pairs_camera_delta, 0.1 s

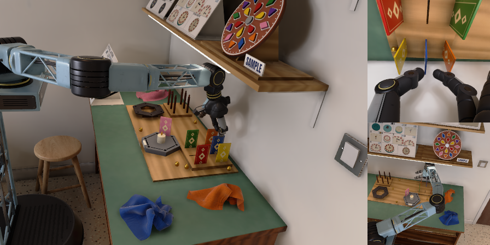R 156 32 1317, 18 77 61, -34 -53 78, 17, tips 0 -21 176, 30 124 157, 0 19 178, -30 124 157. Base. Camera 748, 12 -89 -45

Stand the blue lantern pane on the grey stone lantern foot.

position x=+0 y=+1 z=+0 rotation rx=-0.1 ry=+0.1 rz=+0.0 grip=+1 thumb thumb_x=+0 thumb_y=-1 thumb_z=+0 index index_x=+0 index_y=+0 index_z=+0 middle middle_x=+0 middle_y=+0 middle_z=+0 ring ring_x=+0 ring_y=+0 ring_z=+0 | base forward=+0 left=+0 turn_left=+0.0
